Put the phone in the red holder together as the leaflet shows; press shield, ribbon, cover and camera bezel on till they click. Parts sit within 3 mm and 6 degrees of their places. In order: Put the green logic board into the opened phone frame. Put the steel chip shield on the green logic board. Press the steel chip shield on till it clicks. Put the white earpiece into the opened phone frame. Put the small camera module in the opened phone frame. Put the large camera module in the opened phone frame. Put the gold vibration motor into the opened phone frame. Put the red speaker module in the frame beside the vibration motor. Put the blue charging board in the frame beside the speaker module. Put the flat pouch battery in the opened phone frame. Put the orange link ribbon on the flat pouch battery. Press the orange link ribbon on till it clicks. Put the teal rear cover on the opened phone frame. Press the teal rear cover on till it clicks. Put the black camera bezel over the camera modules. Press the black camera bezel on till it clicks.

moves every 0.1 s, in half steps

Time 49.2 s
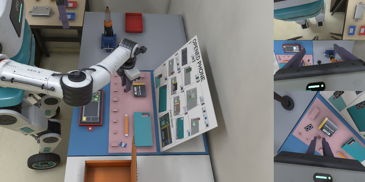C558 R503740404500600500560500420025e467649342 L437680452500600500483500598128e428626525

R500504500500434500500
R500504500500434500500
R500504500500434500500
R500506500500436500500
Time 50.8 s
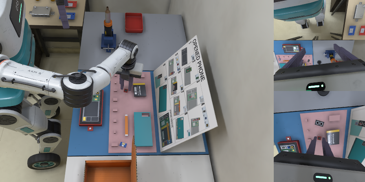C558 R503742404500600500598500481025e467651342 L437680452500600500483500598128e428626525

R500514500500496500500
R500524500500494500500
R500522500500496500500
R500514500
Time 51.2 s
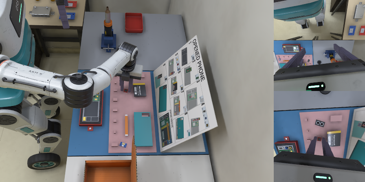C558 R503745404500600500599500484025e467653343 L437680452500600500483500598128e428626525

R500508500
hold
R500500500
hold
R500500500500500500486
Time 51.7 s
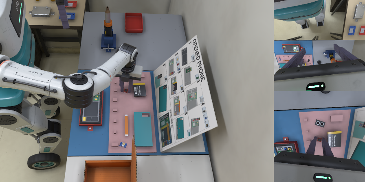C558 R503746404500600500599500484025e467654343 L437680452500600500483500598128e428626525

hold
hold
hold
R500496500
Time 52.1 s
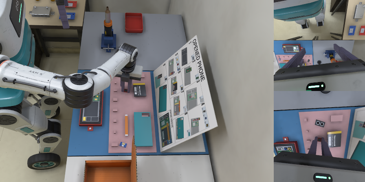C558 R503746404500600500599500484017e467654343 L437680452500600500483500598128e428626525

R500480500
R497464496500502500500e499472490
R482462482500520500500
R466468465500542500500
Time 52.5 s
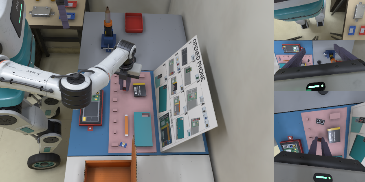C558 R500739402501600500596499473017e467649340 L437680452500600500483500598128e428626525

R451478447500558502500
R440486434500568502500
R435492429500570502500
R435494429500572502500
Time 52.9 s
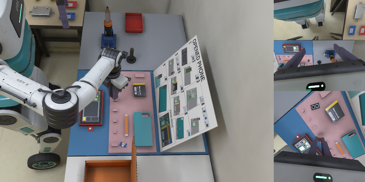C558 R487736387501600501571500430017e460646323 L437680452500600500483500598128e428626525

R435496429500572502500
R435498429500572502500
R433502431500572502500e443498430
R435506431498568502500
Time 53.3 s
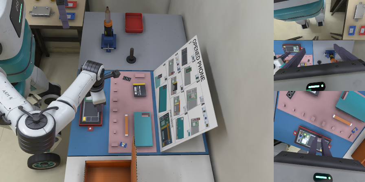C558 R472736372501600501524501403017e448645307 L437680452500600500483500598128e428626525

R442510438498550502500
R450516449500532502500
R472518470500516502500
R491516489
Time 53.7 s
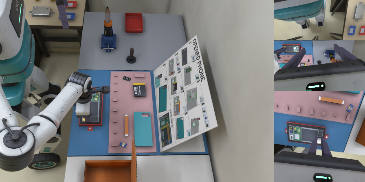C558 R464739363500600501503501400017e437648297 L437680452500600500483500598128e428626525

R500510498
hold
hold
R500502500
R502502500
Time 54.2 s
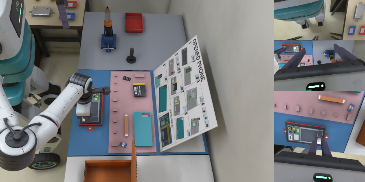C558 R464741363500600500503500400017e437648297 L437680452500600500483500598128e428626525

R502502500
R500504500
R500506500
R500506500
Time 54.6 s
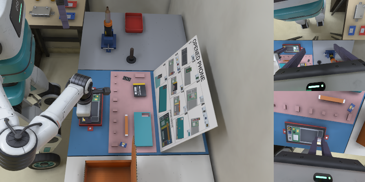C558 R464741363500600500503500400017e437648297 L437680452500600500483500598128e428626525

hold
hold
R500502500500500500510
R500502500500500500508
hold
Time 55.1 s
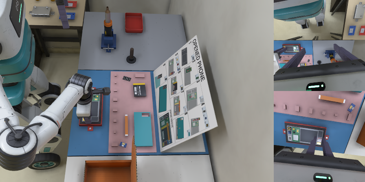C558 R464742363500600500503500400027e437649297 L437680452500600500483500598128e428626525

hold
R500498500
R500486500
R506476499
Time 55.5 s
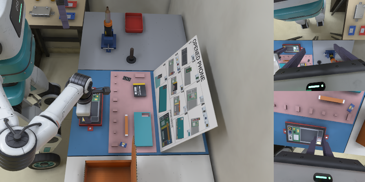C558 R464740363500600500503500400025e437648297 L437680452500600500483500598128e428626525

R528476490
R554482477
R575488466
R586496457500504500500e509490507
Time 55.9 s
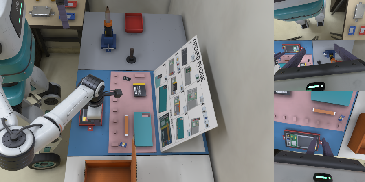C558 R477736357499600500503500400025e437647297 L437680452500600500483500598128e428626525

R591502452500516500500
R590506447498528498500
R582514442498534498500
R575518437500534498500
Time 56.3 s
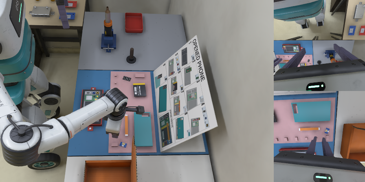C558 R496738345499600500481500402025e440647300 L437680452500600500483500598128e428626525

R552520444500526498500
R528520455498518498500
R511514475498510500500
R503504490
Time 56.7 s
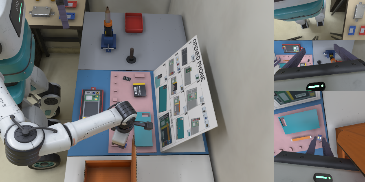C558 R502742337499600500470500405025e441649300 L437680452500600500483500598128e428626525

hold
R500500500500500498500
hold
hold
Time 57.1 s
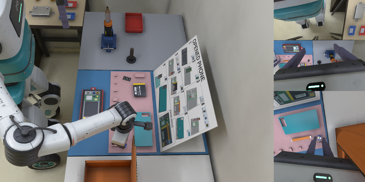C558 R502742337500600500470500405025e441649300 L437680452500600500483500598128e428626525

R500512500500502500500
R500522502
R500524502500502500500
R500516500
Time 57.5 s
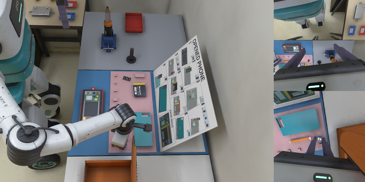C558 R502746337500600500468500405025e442650301 L437680452500600500483500598128e428626525

R500508500
hold
hold
hold
R500500500500500500486
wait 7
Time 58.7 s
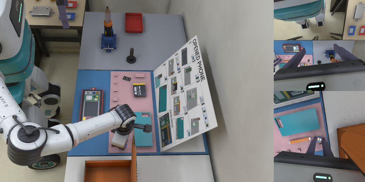C558 R502747337500600500468500405025e442650301 L437680452500600500483500598128e428626525

hold
hold
R500490500
R500470500
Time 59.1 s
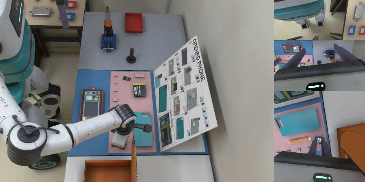C558 R502746337500600500468500405017e442650301 L437680452500600500483500598128e428626525

R492460515500496500500e494480497
R478464542500488500500
R455472563500480502500
R432480572500474502500
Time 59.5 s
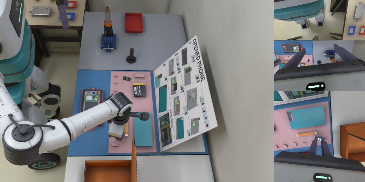C558 R496738345500600500477500403017e441647300 L437680452500600500483500598128e428626525

R414488571500470500500
R404494566500470500500
R408502556502474502500
R422512544502482502500e498500498
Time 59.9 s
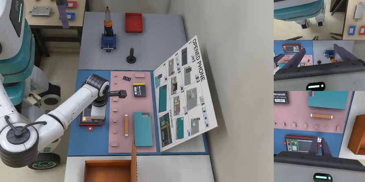C558 R477737359501600500498500400017e439647298 L437680452500600500483500598128e428626525

R446518527500490502500e507500507
R476520513
R494514503
R500506500
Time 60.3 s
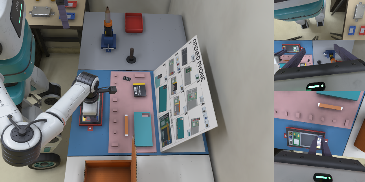C558 R470740363500600500503500400017e440647299 L437680452500600500483500598128e428626525

hold
hold
R500502500
hold
R500502500
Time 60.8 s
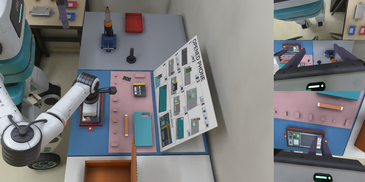C558 R470741363500600500503500400017e440647299 L437680452500600500483500598128e428626525

R500504500
R500506500
hold
R500504500
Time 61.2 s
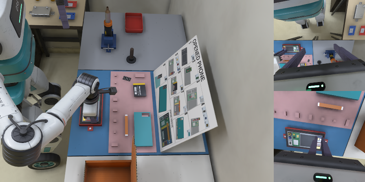C558 R470741363500600500503500400017e440647300 L437680452500600500483500598128e428626525

hold
hold
hold
R500502500500498500540
R500502500500498500540
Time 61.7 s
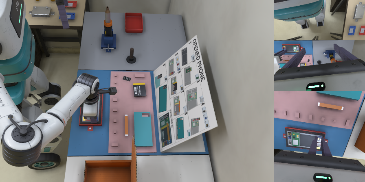C558 R470742363500600500503500400017e440648300 L437680452500600500483500598128e428626525

R500502500500500500540
R500502500500500500540
R500500500500500500525
hold
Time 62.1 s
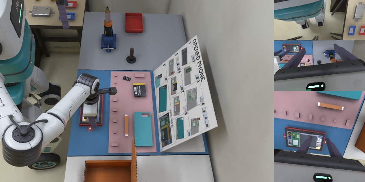C558 R470742363500600500503500400065e440648300 L437680452500600500483500598128e428626525

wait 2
R500494500
R500482500
R511476510500488500500
R531478526500468500500
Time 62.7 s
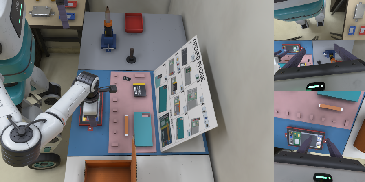C558 R471739364500600500507500400065e440647300 L437680452500600500483500598128e428626525

R551486541500448500500
R566492553500436500500
R571496560500430500500e559490568
R570498562500428500500
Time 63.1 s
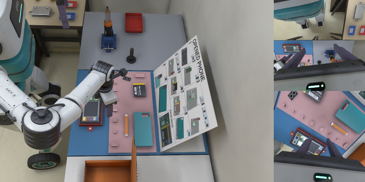C558 R482737373500600500544500410065e452645312 L437680452500600500483500598128e428626525

R570498562500426500500
R570500562502426498500
R573504560502428498500
R573506560500428498500
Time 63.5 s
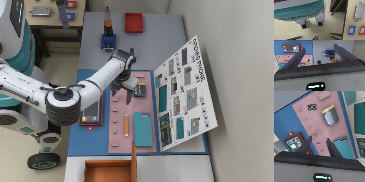C558 R500737388499600500589501453065e462646328 L437680452500600500483500598128e428626525

R572508562500426498500
R573510560500426498500
R564514553502442498500
R551522541500470498500
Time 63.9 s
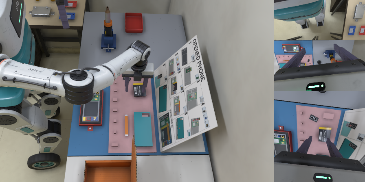C558 R515739401499600500600501503065e468652347 L437680452500600500483500598128e428626525

R533520525500488498500
R515510510
hold
hold
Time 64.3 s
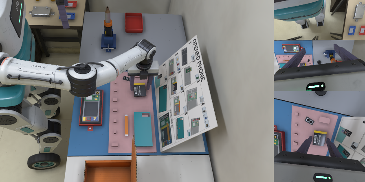C558 R519742405499600500600501509065e469654353 L437680452500600500483500598128e428626525

hold
R500506498
R500512498500502498500
R500514498
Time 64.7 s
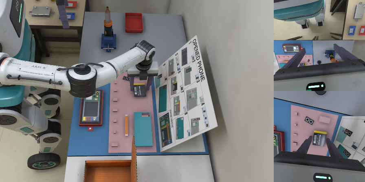C558 R519742404500600500600500509065e469655353 L437680452500600500483500598128e428626525

R500512500
R500508500
hold
hold
R500500500500500500486
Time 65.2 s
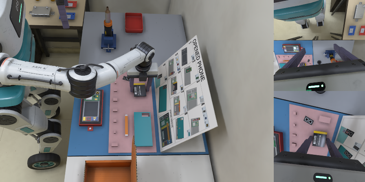C558 R519744404500600500600500508065e469656353 L437680452500600500483500598128e428626525

hold
hold
hold
R500498500
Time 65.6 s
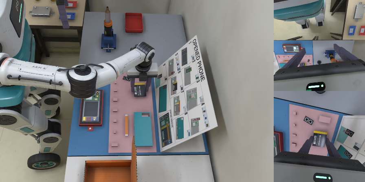C558 R519744404500600500600500508057e469656353 L437680452500600500483500598128e428626525

R500488500
R496476497
R476470487
R453470474500502502500e493466445
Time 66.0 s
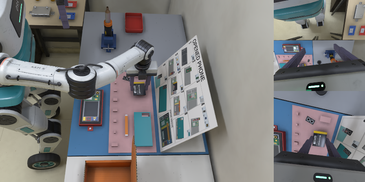C558 R517740403501600500600499508057e468653349 L437680452500600500483500598128e428626525

R431478461
R414484452500502502500
R406490449500504502500
R406494449
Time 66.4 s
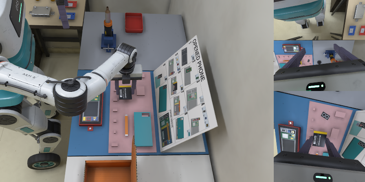C558 R500736394501600500600499506057e464647331 L437680452500600500483500598128e428626525

R406498449500502502500
R406500449500502502500
R406502449500504502500e460492438
R410506450
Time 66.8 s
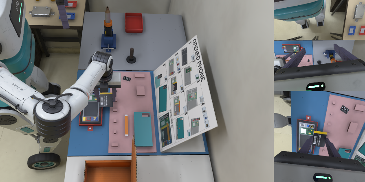C558 R479736383501600501600499504057e455645315 L437680452500600500483500598128e428626525

R421510455
R436514465
R462518481
R489516494498502502500
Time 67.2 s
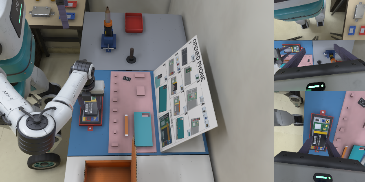C558 R465739375501600501600499503057e447647306 L437680452500600500483500598128e428626525

R500510500
hold
hold
hold
